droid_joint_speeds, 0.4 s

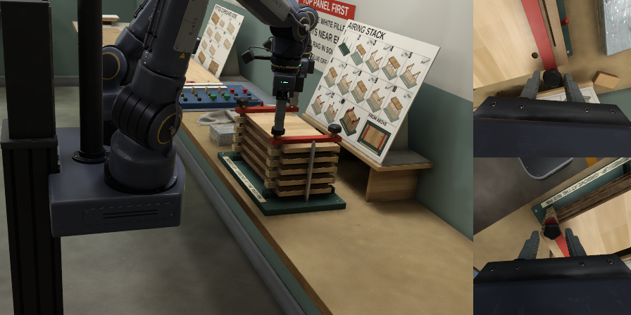R joints -37 18 -18 109 -15 61 -129, 386 -124 212, 0 0 -100, 39 92 0, 46. L joints -36 44 -36 78 5 67 165, 537 124 194, 0 0 -100, 36 93 0, 42. Torso joints 511. Base. Camera -149 -1287 606, 33 87 -36, 94 -32 8

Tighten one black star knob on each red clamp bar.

[0.01, 0.06, -0.03, 0.05, 0.02, -0.12, -0.02, 0.95, 0.00, 0.00, 0.00, 0.00, 0.00, 0.01, 0.00, 0.98, 0.000, 0.000, 0.000, 0.000]
